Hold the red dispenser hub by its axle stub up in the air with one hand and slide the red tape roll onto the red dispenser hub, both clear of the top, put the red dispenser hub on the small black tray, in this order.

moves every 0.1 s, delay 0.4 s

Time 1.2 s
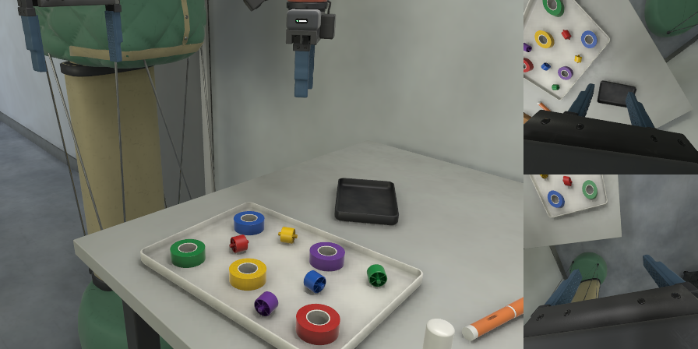C522 R430526427500600500435500424110e304476427 L513541446500600501517499599057e547414548

L482533470499481500491e488561471
L482533471499482499500e484560472
L482535472499483499497e483564475
L484536476499485500500e480558477
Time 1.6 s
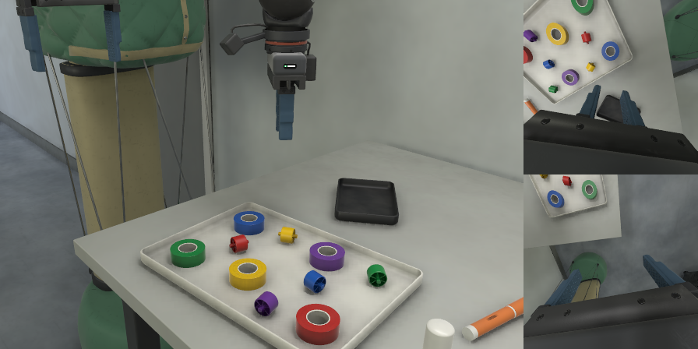C522 R429526427500600500435500424110e304476427 L504556432500600501488499599036e543430535

L489534482499488500500e483555483
L492527488499491500500e486548487
L496519495499495500500
L498510499499498499500
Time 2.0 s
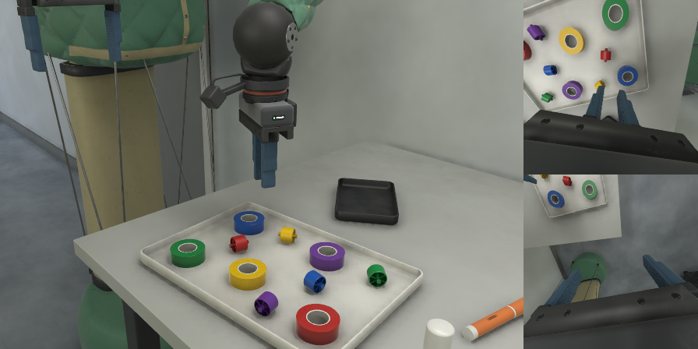C522 R429526427500600500435500424110e304476427 L497571419500600501463499593024e538453525

L499502500
hold
hold
hold
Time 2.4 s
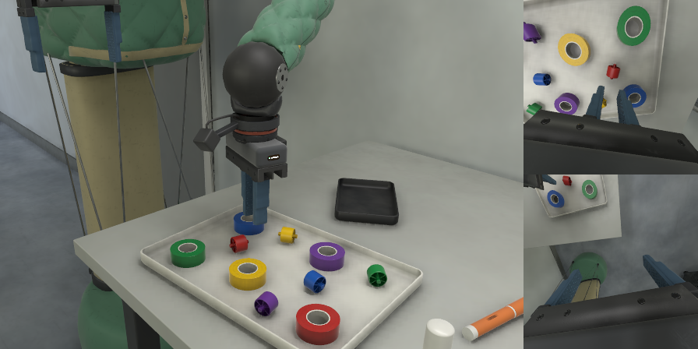C522 R429526427500600500435500424110e304476427 L494582414500600500453500588024e535469521

hold
L501498502
L501497503
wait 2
L500498502
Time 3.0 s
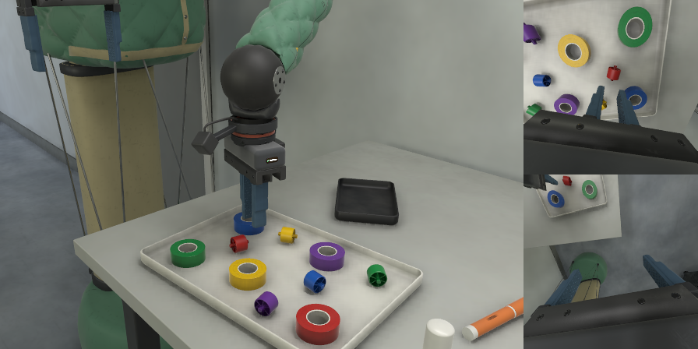C522 R429526427500600500435500424110e304476427 L494582413501600500453500588024e534469521

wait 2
L499503501
L499508501500500501497
L499514501
L500518501
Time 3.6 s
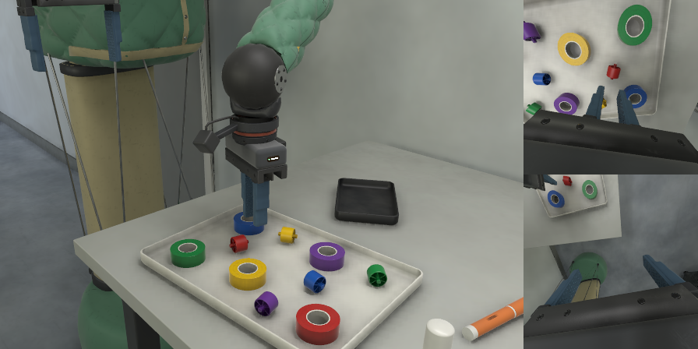C522 R429526427500600500435500424110e304476427 L494582414501600500453500588024e534469521

L500515501e493527497
L500511501e493523497
L500506501
L500503501
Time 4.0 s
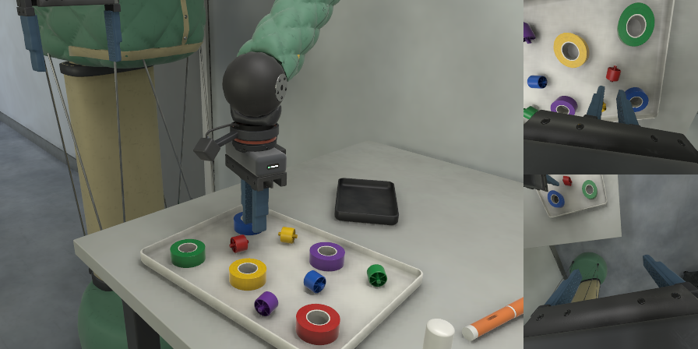C522 R429526427500600500435500424110e304476427 L494586414500600500453500588021e534472521

L500501502499500500497
hold
hold
L500498501
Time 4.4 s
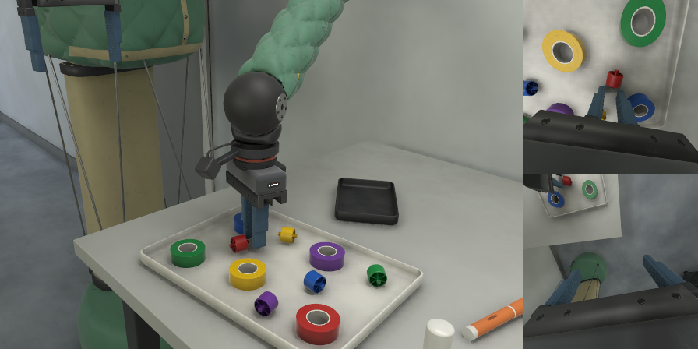C522 R429526427500600500435500424110e304476427 L494591414500600500453500588021e533478521

hold
hold
hold
hold
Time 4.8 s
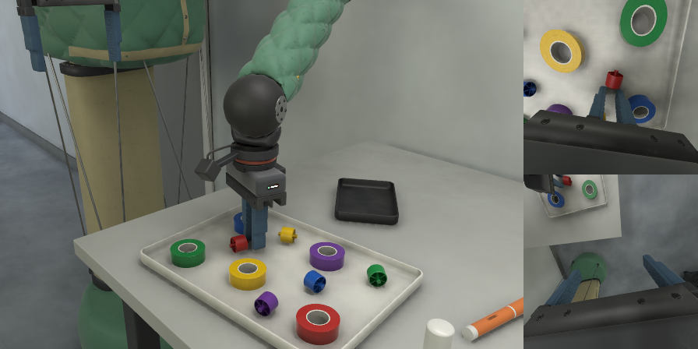C522 R429526427500600500435500424110e304476427 L494592414500600499453500588018e534478521

hold
hold
L499498501
hold
hold
L500498502
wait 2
L498498500
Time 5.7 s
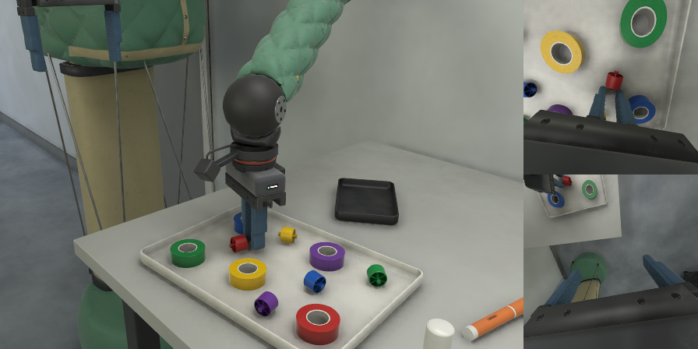C522 R429526427500600500435500424110e304476427 L494592414499600499453500588018e533478521

L496498499500500499482
L496498499
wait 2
L500497502
L500493502500501501500
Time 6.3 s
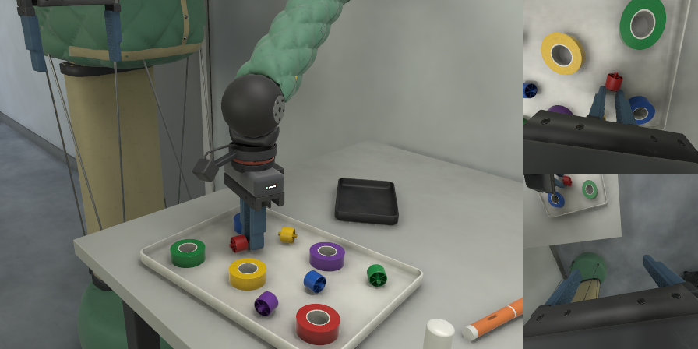C522 R429526427500600500435500424110e304476427 L493592413500600499453500588018e533478520

L499487502
L500476502499501502500
R500498501 L501467502499501504500e505490503
R504500499500501500500 L504465503498503507500
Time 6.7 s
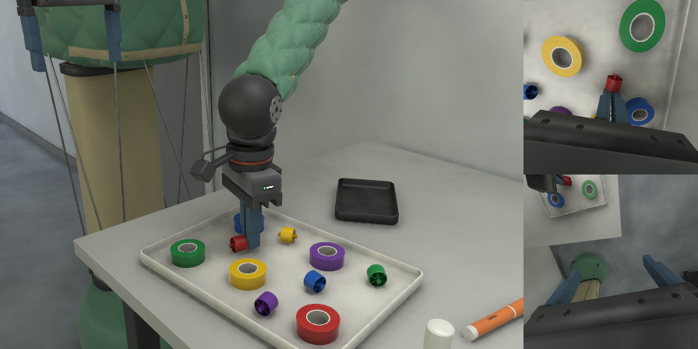C522 R429526427500600500435500424110e304476427 L493592413500600500453501588005e532478520

R509503495500502500496 L504469504497504510500
R519509488500503500500 L508477506496505514500
R528514481499504500491 L510485507495506516500
R536519475499506500500 L511489507494507517500
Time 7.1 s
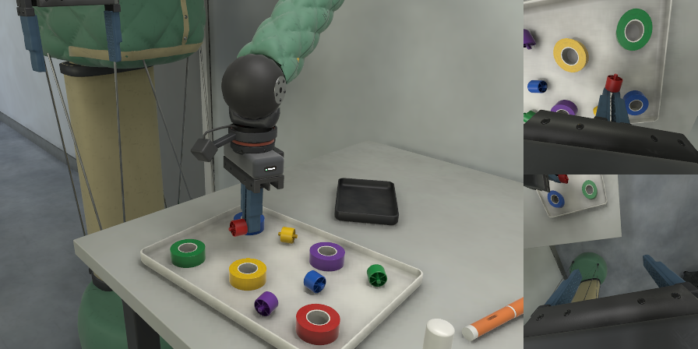C522 R429526427500600500435500424110e304476427 L493583413497600499454500589005e536473522

R539520472500507500496 L510488507494507518500
R541521470500507500500 L510487508495507518500
R541522470499508500495 L510487509495507517500e513533518
R542522470499508500500 L510487509494507517500e510533517
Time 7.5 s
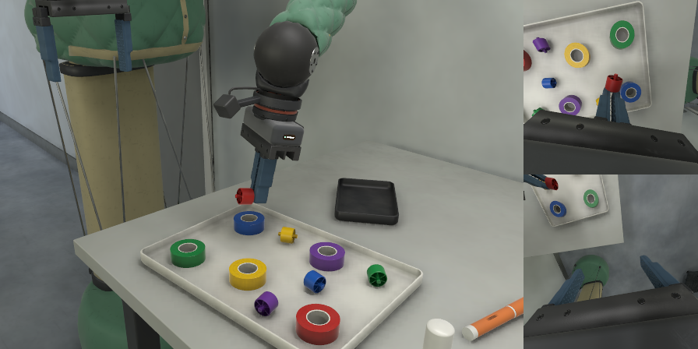C522 R437530422500600500432500427101e312483423 L496574415479598494461498592005e547475531

R542521470499507500496 L510486509494507517500e507534516
R543521470499507499500 L510487508495507516500e502533511
R542522470499508499495 L508489507496506514500e498529506
R542522468499508499500 L505491505497504511500e495523501
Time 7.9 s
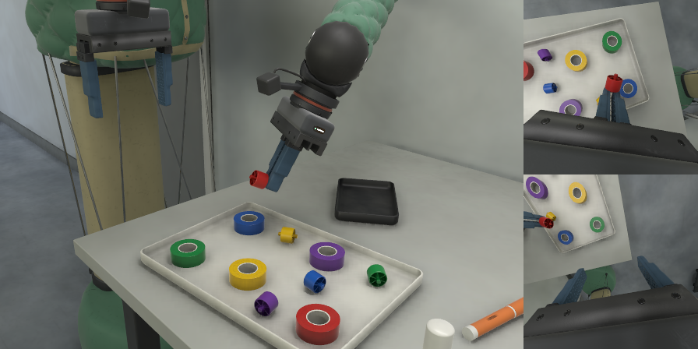C522 R454540409500600501424500435092e329496417 L500569417455589490472497596005e557486542

R542521469499508500496 L503494504498502507500
R542521469498507500500
R542521470498507500496 L500498502
R543521469499508499500
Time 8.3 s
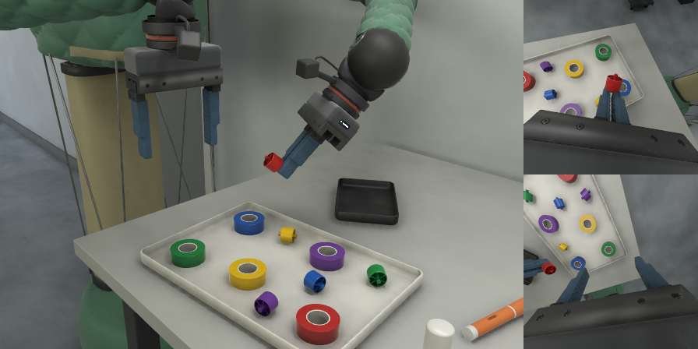C522 R472549397500600501418500443083e347507413 L504564420435575488482499598005e562496550

R543521469499508499496 L500498502
R540524471499507499500
R537527473498507500500
R529528478498506500500
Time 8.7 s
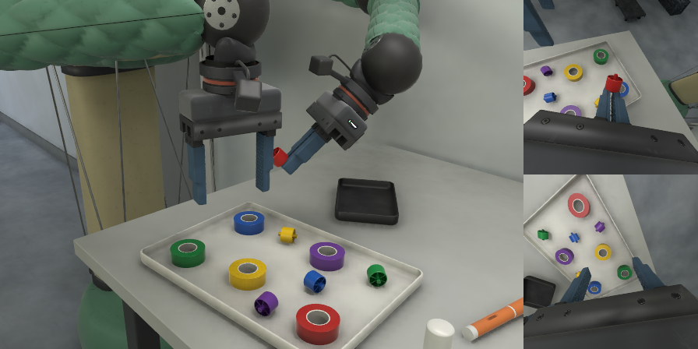C522 R490560383499600501412499453075e367513412 L505563421430571488483500599005e562499552

R523529484499504499500
R513524490499503499500
R507515495
R502506499
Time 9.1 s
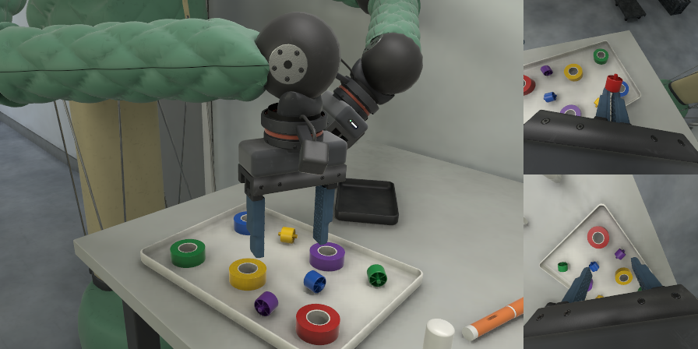C522 R507571371499600501407499462071e388518414 L506563421430571488483500599005e562499552

hold
hold
R500498501
R500499501500500500496
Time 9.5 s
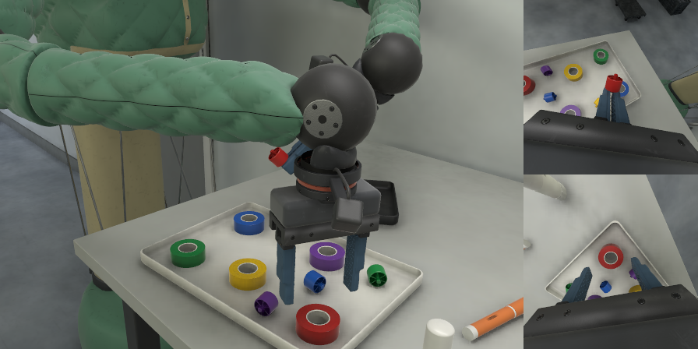C522 R515581366499600500406500467071e397520416 L505563421430571488483500599005e562499552

R500503501
R499508500500500500494
R499515500
R499519500
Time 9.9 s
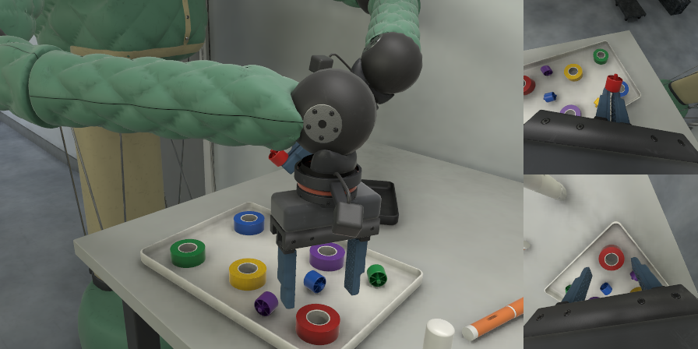C522 R515582366500600500406500467071e397521416 L505563421430571488483500599005e562499552

R499517501
R500510502
R500503502
hold
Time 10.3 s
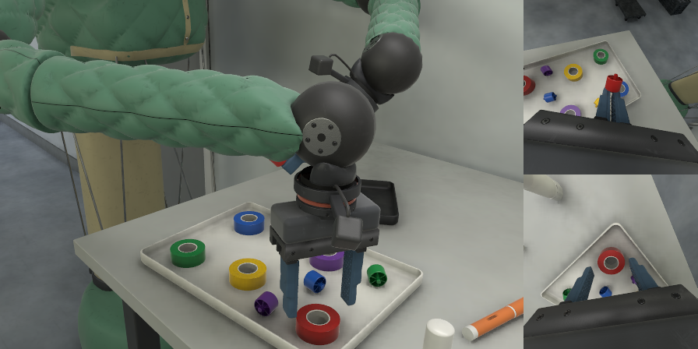C522 R514586365500600500406500467064e398522417 L505563421430571488483500599005e562499552

R500498501499500500460
R500498501499500500460
R500498501500500500460
R500498501500500500460
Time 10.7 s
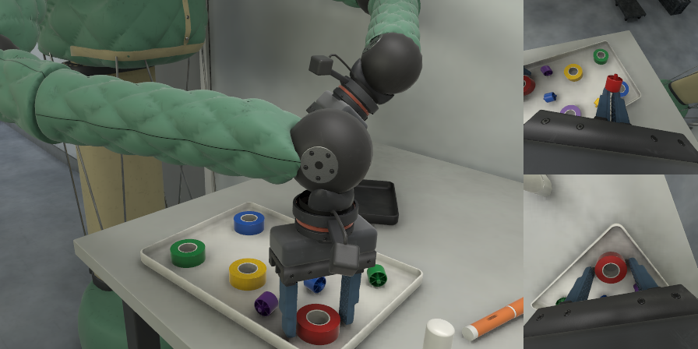C522 R514592365500600500406500467064e398524418 L505563421430571488483500599005e562499552

R500498502500500500490
R500498502500500500490
R499498501500500500490
hold
